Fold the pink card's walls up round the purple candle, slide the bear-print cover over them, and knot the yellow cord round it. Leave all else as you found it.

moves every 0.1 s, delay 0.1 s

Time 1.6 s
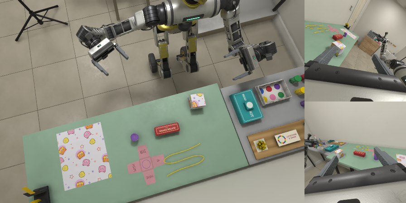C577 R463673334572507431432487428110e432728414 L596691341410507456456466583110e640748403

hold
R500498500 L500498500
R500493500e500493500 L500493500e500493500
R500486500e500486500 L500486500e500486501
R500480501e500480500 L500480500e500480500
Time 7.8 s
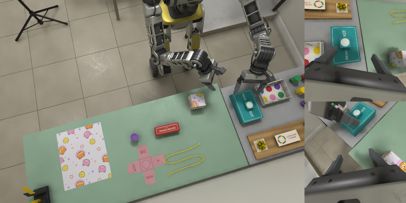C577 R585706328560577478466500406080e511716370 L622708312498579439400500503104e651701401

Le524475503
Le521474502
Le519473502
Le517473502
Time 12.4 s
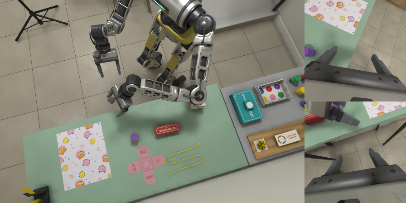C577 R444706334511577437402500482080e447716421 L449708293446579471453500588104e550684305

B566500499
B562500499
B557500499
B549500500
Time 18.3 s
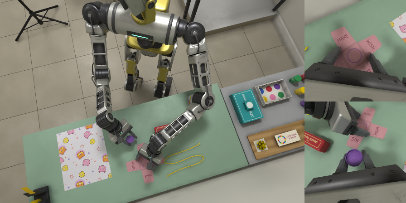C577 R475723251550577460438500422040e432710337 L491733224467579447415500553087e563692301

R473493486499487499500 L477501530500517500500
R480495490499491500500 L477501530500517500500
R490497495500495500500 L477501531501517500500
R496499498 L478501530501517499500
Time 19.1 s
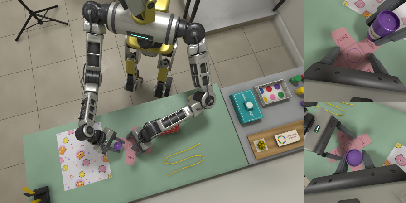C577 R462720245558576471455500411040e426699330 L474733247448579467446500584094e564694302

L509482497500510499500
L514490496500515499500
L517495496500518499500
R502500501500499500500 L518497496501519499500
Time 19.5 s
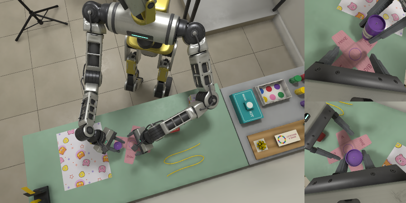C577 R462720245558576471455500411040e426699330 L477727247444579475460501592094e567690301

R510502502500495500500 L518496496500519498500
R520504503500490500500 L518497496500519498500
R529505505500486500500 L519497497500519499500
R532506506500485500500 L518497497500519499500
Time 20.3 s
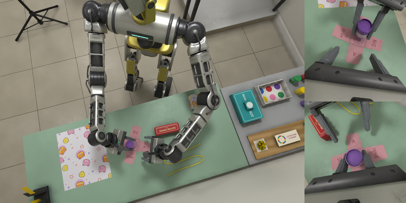C577 R477726248563577485476501403040e434696327 L492724244442581508514500599094e565684298

R500506500
hold
hold
hold
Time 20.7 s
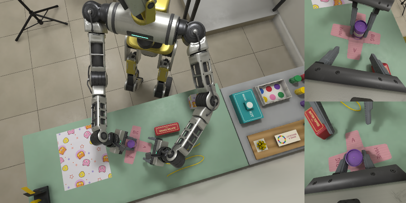C577 R478730248563577485477500403040e434697327 L495724244444582514523500597094e564683298

R500500500500500500529
hold
R500500500
hold
R494499502
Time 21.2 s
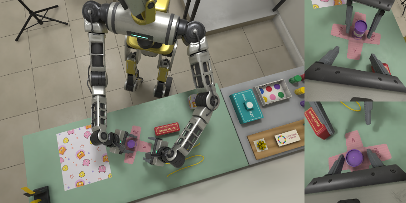C577 R478730248563577485477500403069e434697327 L495724244444582513523500597094e564683298

R482497505
R471497507500499501500 L500505500500500500476
R465498507500499503500 L498512501500498500500
R465501506501498504500 L498517501
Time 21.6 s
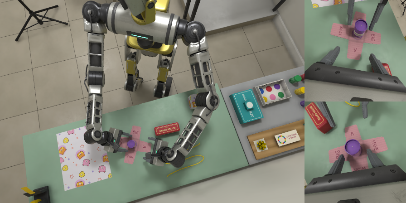C577 R469729250562577485477500403069e430698328 L495725244444582513523500597074e564683298

R467504505502497506500 L499516501500498500500
R476507504502498505500 L499513500
R488512502501499503500 L499512500
R497512501 L500509500
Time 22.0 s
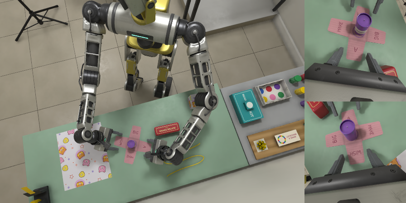C577 R457732252556582489480500402069e424698329 L494732244444582512520500598070e563686299

L500505500
hold
hold
R500502500500500500483 L500501500500500499482
hold
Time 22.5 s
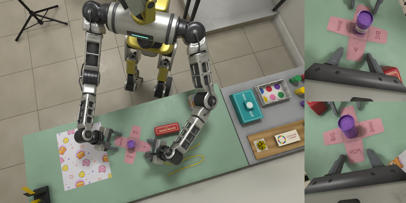C577 R457733252556582489480500402068e424698329 L494733244443582512520500598070e563687299

hold
hold
hold
hold
R501502499500500500494 L500501500500500500494
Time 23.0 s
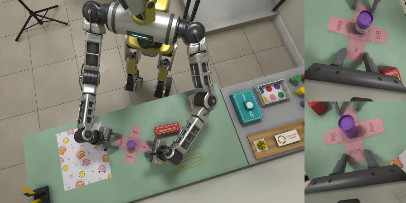C577 R457733252556582489480500402052e424698329 L494733244444582512520500598052e563687299

Re497499500
hold
hold
R500502500500501500494 L500501500500500500494
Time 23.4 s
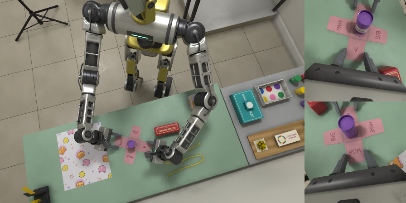C577 R457733252557582489481500402051e423698329 L494733244444582512520500598050e563687299

hold
hold
R501497500 L500496500
R502492499 L499492500
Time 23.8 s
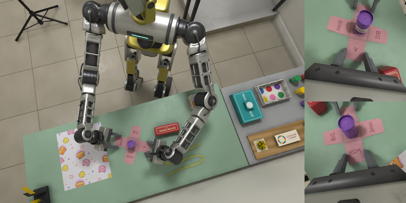C577 R457732252556582489480500402050e423698329 L494733244444582512520500598050e563687299

R503488499 L498487500
R504486499 L496487500
R505488499500500500500 L495487501
R506489499 L493488501
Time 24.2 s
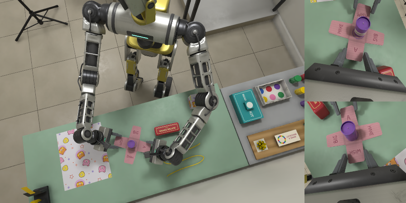C577 R458728251556582488479500402051e423697329 L494728244444582511520500598050e564685298

R507489498 L493489502
R507490498 L492491502
R505494499 L495495501
hold
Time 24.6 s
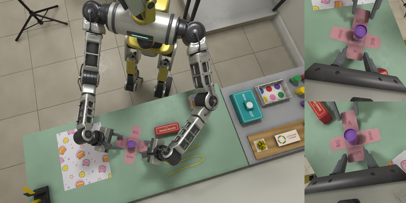C577 R460723251556582489480500402050e424695327 L491724245444582511520500598050e563683297

hold
hold
R497501501500500500510 L503501499500500500510
R492502502500500500490 L508502498500500500490
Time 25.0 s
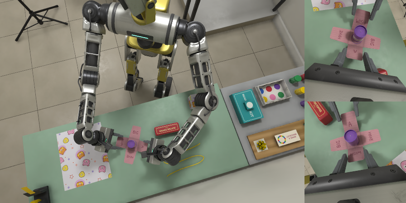C577 R460723251556582488480500402061e424695327 L491724245444582511520500598053e563683297

R484504503500500500460 L515503497500501500490
R479505504500500501460 L521504495500501499460
R474508506501500502500 L525508494500502498460
R474512506501500503500 L526512494499502497460
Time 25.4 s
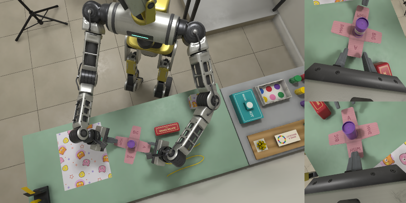C577 R453725252555583488480500402000e421696329 L498725243445583512521500598030e565683298

R481518504 L518517496499501498485
R492520502 L508519498
R498514501 L502514499
R501504500 L499505500
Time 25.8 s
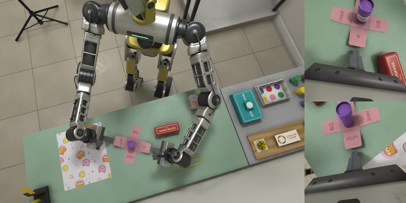C577 R447732254553584489479500402000e418698331 L504732242447584512523500597000e567684299

R509499498 L491499502
R517497496 L483497504
R522492494499500497500 L478492505501500503500
R523487494499500495500 L477487505501499505500
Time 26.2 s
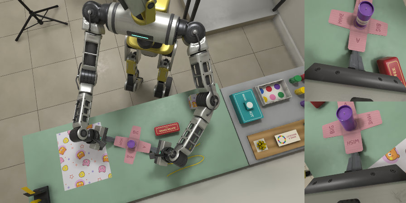C577 R451732253553584489480500402000e420698330 L500732243447584512523500597000e565685299

R525486495499500496500 L475485506501498504500
R523486495 L477486505
R521489496 L479489505
R518492496 L481492504
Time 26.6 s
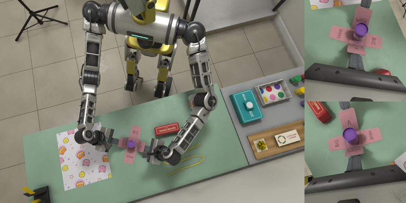C577 R461726251557581488480500402000e425697328 L490726245443581512521500598000e562685298

R515496496 L485496503
R512498497 L488499502
R507500499 L493500502
hold
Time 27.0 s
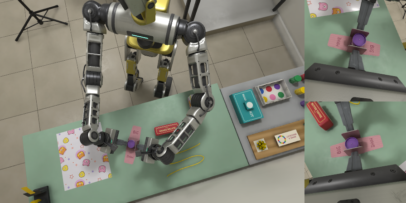C577 R467724249557581488480500402000e428694326 L484724246443581512521500598000e559684297

hold
hold
hold
R494501501 L509501498
R487502503 L517502496
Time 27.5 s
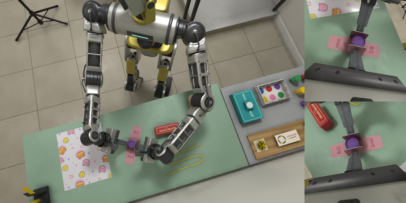C577 R468724249557581488480500402000e429695326 L483724246443581512521500598000e559684297

R482504504500500501500 L521503495
R482505504501500503540 L520503496
R483505504501500504540 L522502495
R486504503501500505540 L523499495
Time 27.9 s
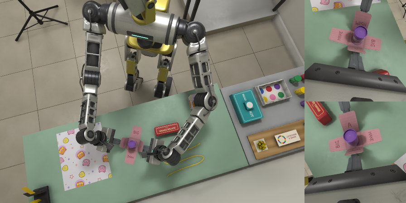C577 R461726251556582488479500402000e425696328 L491725244443581512521500598000e563684298

R491503502501500504527 L524491494500500499500
L523483494500501499540
L514476495500502499540
L504475497500502499540
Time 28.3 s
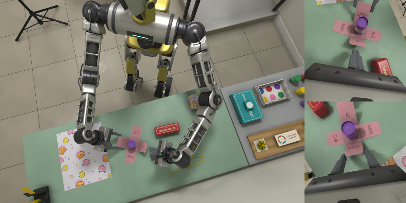C577 R457727252552585489480500402057e424696328 L501722242443581512521500598005e567682298

L499483499500501499534
L499494500
hold
hold
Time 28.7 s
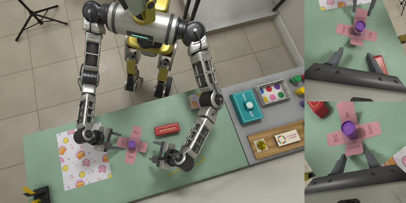C577 R457727252552585489479500402057e424696328 L502715241444582513523500597070e567678297

hold
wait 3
Re508503500
hold
hold
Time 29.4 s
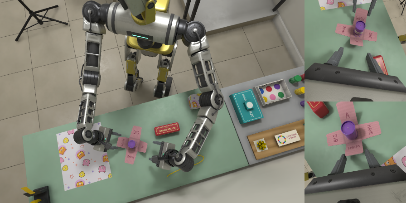C577 R457727252552585489479500402057e425696328 L502715241444582513523500597070e567678297

hold
R496498501500500500513 L493507502498500496494
R492496502 L486515505497499491500
R489494502 L481520507498498489500
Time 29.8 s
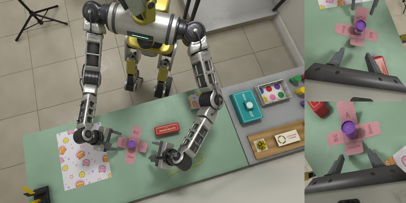C577 R456726252552585489480500402070e425697328 L500717242448584512523500597064e566678297

R488494502 L482521505498498489500
R490494502 L487521503498498493500
R491495502 L492518502
R495497501 L497512502500500500500
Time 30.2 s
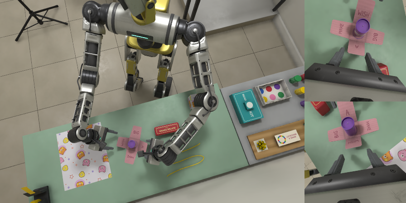C577 R452724253552585489480500402070e423696328 L494725244459591508520500598064e561680296

hold
hold
L500499500500500500494
hold
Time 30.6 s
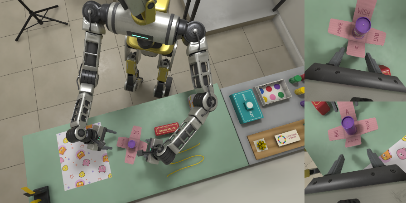C577 R451723253552585489480500402070e422696328 L493727244458591509520500598057e561681296

hold
hold
L500500500500500500494
hold
L500500500500500500494
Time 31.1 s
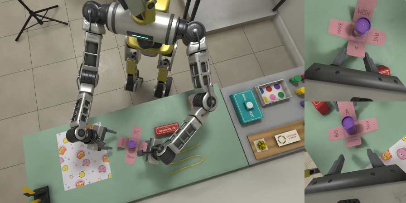C577 R451723253552585489479500402070e422696328 L493727244459591509520500598052e561681296

hold
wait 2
L500500500500499500494
R500498499499501499500 L500500502500496500500
R499495497498502498500 L500500505500491500500
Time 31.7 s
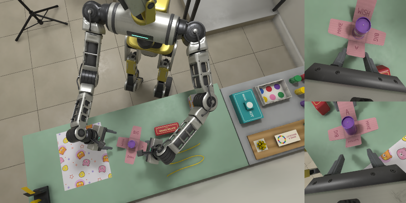C577 R451723253552585489479500402070e422696328 L493727244459591508519500598050e561681296

R499491494498504496500 L500500509500486500500
R499487492497505495500 L500500511500483500500
R500483490495507493500 L500500512500482500500
R499481488494508492500 L499500511500482500500
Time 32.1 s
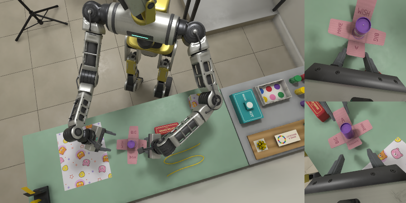C577 R451718250557580480472497404070e422697329 L493727249458591497494500600050e569683299

R498480487495508492500 L497500511501482501500
R499480487495508493500 L497500511501481501500
R499479487494509492500 L496500511500481500500
R499480488494509492500 L496500511500482500500
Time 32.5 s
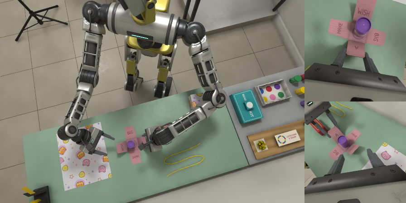C577 R450710245562572469461494408070e422697329 L492727253459590487471500596050e573684301

R498480488494508492500 L495500511500482500500
R498480488494508492500 L495500510500481500500
R498480488495509492500 L494500510501481500500
R498480488495509492500 L493500509501481500500
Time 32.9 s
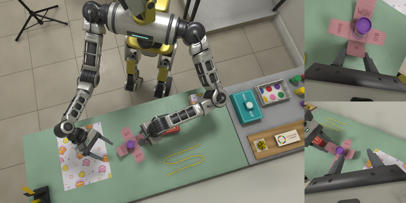C577 R449700239565560454447492415070e423698329 L490727258465591476443500582050e574685302

R498479487494508492500 L492500509500482500500
R498479487494508492500 L491500509500482500500
R498479488494508493500 L491501508500481500500
R497479488494509493500 L491501507500481500500
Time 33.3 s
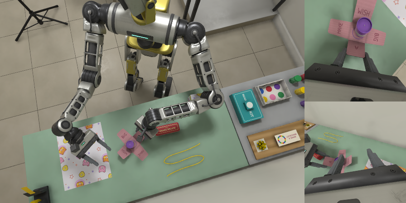C577 R448693234565549443438492422070e424698329 L486727261472591468425500566050e571687301

R497479488494509492500 L491500507501482500500
R497479488495508492500 L490500506501482500500
R497480488495508492500 L489500506500481500500
R496479488494509492500 L489501505500482500500
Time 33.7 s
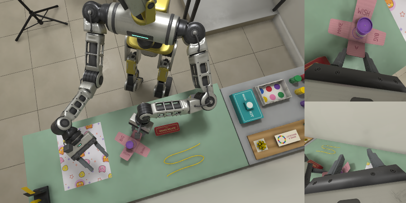C577 R447684229562537431428494431070e426698329 L482727264482591462410500543050e563689300

R497479488494509492500 L491501504500485500500
R497480489494508493500 L494500503501489500514
R497482490495507493500 L497500502500494500500
R498485492496506494500 L498500500500498500500
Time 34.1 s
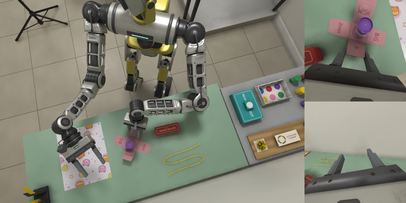C577 R446675224557524421419497441070e429698328 L479727265490591459403500524065e555690299

R499491495 L500500500
R499497498499501499500
hold
hold
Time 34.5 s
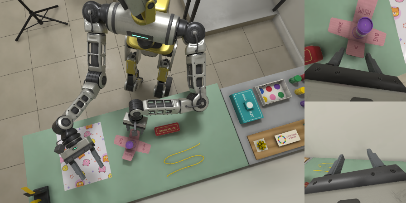C577 R445672222554519418417499444070e431697328 L479727265491591459403500523064e554690298

hold
hold
R500498499499501499500 L502499504499504501500
R499495497499502498500 L504497508497509502500
L506494511496514502500
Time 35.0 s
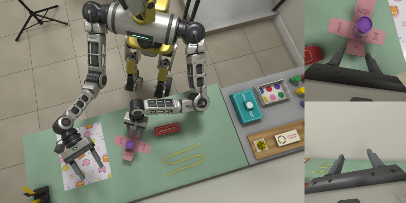C577 R445671222554518418416500445070e431698328 L479727266488590458404500527064e555690299

L507493512495517502500
L509493511495518502500
L511493508495518502500
L513493503496519503500
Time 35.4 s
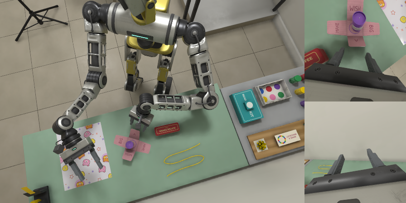C577 R445670222553517417416500446070e431697327 L483724271475586456413500550064e566690301

L515493498497519503500
L516493494498519502500
L516493492498519502505
L515494490498519502500
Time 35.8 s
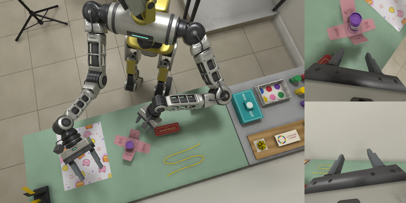C577 R445670222553517417416500446070e431697327 L489721270460583462431500572064e579686305

L515496488499519502500
L513497484499519501500
L512498482499519500500
L510499481500519500500
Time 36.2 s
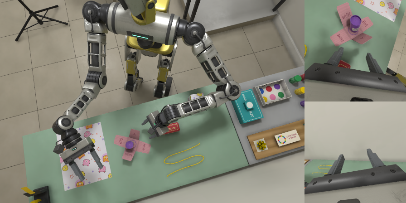C577 R445670222553517417416500446070e431697327 L496719264448582475457500590069e589681309

L509499480500520500500
L505500480500520500500
L502501481499520500500
L499502481499520500500
